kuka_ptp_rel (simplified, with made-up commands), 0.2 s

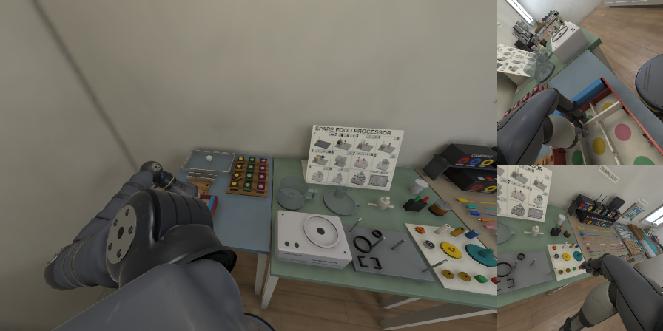R joints 82 41 -59 113 -121 100 -120, 542 -155 352, 0 0 -100, 100 0 0, 96, tips 15 -12 123, 21 106 124, 4 106 125, -13 107 122, -28 104 102. L joints -49 29 64 97 95 -91 -88, 144 541 58, 4 -5 -100, -72 69 -6, 0, tips 15 -41 124, 23 -53 126, 6 -54 125, -10 -43 56, -22 -42 51. Torso joints 761. Base. Head 54 41. Camera 99 68 660, 44 61 -66, 81 -59 0

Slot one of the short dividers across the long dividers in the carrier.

L: PTP_REL {A1 0.06, A2 -0.49, A3 -0.14, A4 -0.02, A5 -0.37, A6 0.39, A7 -0.82}
